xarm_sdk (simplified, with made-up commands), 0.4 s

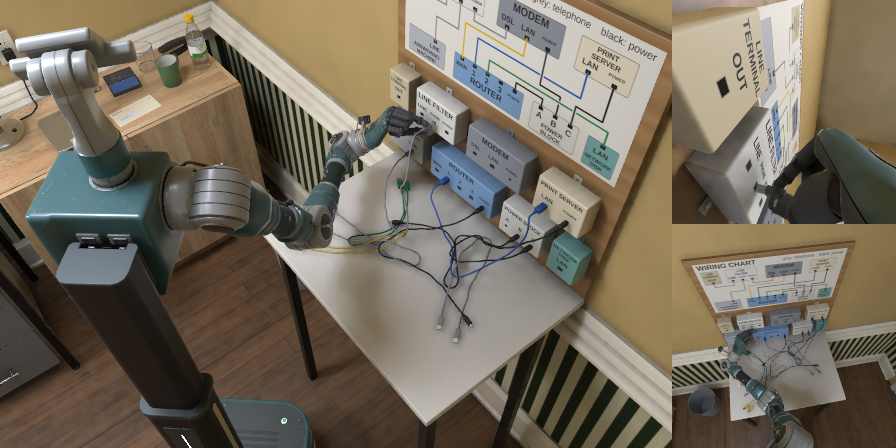R 518 -524 258, -21 -98 -4, 0 -4 100, 0, tips 14 35 125, 16 55 126, 7 45 63, -10 43 56, -22 42 51. Base. Camera -626 -485 1248, 64 11 -76, 8 -99 -8
arm.set_servo_cartesian([518.1, -524.4, 258.2, 92.2, 0.4, -11.9])
arm.set_gripper_position(0)
arm.move_thumb(14.3, 35.5, 125.1)
arm.move_index(16.0, 55.2, 126.3)
arm.move_middle(6.7, 45.0, 62.8)
arm.move_ring(-10.3, 42.8, 55.8)
arm.move_little(-21.8, 41.8, 51.1)
base.move(0.0, 0.0, 0.0)

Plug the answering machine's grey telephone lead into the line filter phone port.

arm.set_servo_cartesian([522.2, -528.8, 257.8, 92.0, 0.3, -11.9])
arm.move_thumb(15.5, 49.5, 120.6)
arm.move_index(18.0, 41.9, 122.3)
arm.move_middle(6.7, 44.5, 63.1)
arm.move_ring(-10.5, 42.5, 55.9)
arm.move_little(-21.2, 41.1, 51.4)
base.move(-0.1, 0.1, 0.0)
